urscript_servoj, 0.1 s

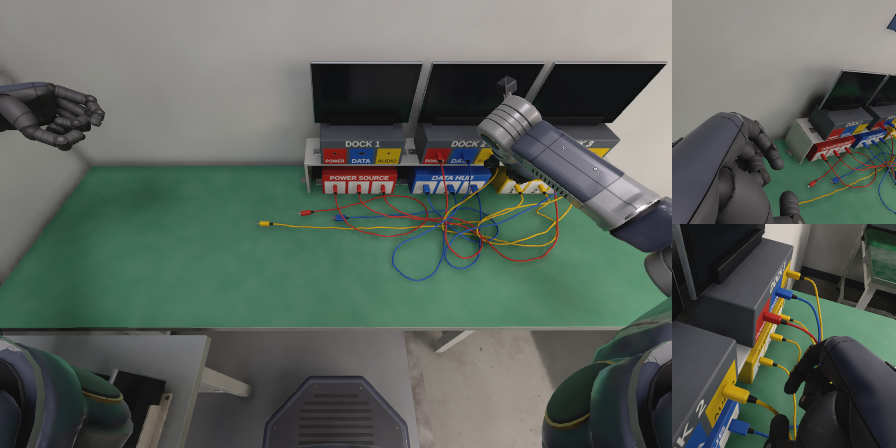R joints 51 79 -84 84 35 -95 129, 595 -389 962, 44 0 -90, -4 -100 -2, 11, tips 17 29 107, 17 66 108, 6 45 71, -10 40 65, -21 39 58. L joints 67 72 -35 62 107 -103 9, 479 386 1140, -16 -82 -56, -98 19 0, 12, tips 18 -28 107, 17 -66 108, 6 -43 74, -10 -40 66, -21 -39 59. Torso joints 556. Base. Head 0 54. Camera 107 1 1408, 59 0 -81, 0 -100 0
servoj([0.8926, 1.3763, -1.4664, 1.4694, 0.6115, -1.6665, 2.2585]) # right
rq_move(225) # right
set_thumb([0.017, 0.029, 0.107]) # right
set_index([0.017, 0.066, 0.108]) # right
set_middle([0.006, 0.045, 0.071]) # right
set_ring([-0.010, 0.040, 0.065]) # right
set_little([-0.021, 0.039, 0.058]) # right
servoj([1.1626, 1.2586, -0.6037, 1.0757, 1.8633, -1.7991, 0.1496]) # left
rq_move(224) # left
set_thumb([0.018, -0.028, 0.107]) # left
set_index([0.017, -0.066, 0.108]) # left
set_middle([0.006, -0.043, 0.074]) # left
set_ring([-0.010, -0.040, 0.066]) # left
set_little([-0.021, -0.039, 0.059]) # left
set_torso([0.556])
set_base([0.000, 0.000, 0.0000])
set_head([0.0016, 0.9418])

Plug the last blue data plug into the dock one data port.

servoj([0.9941, 1.3885, -1.4788, 1.6106, 0.6246, -1.6517, 2.1473]) # right
rq_move(222) # right
set_thumb([0.017, 0.029, 0.106]) # right
set_index([0.017, 0.067, 0.108]) # right
set_middle([0.006, 0.045, 0.073]) # right
set_ring([-0.010, 0.040, 0.066]) # right
set_little([-0.021, 0.039, 0.059]) # right
servoj([1.1604, 1.2593, -0.6046, 1.0728, 1.8622, -1.7983, 0.1484]) # left
set_index([0.018, -0.066, 0.108]) # left
set_middle([0.006, -0.044, 0.074]) # left
set_little([-0.021, -0.040, 0.059]) # left
set_base([0.000, 0.000, -0.0008])
set_head([-0.0012, 0.9398])
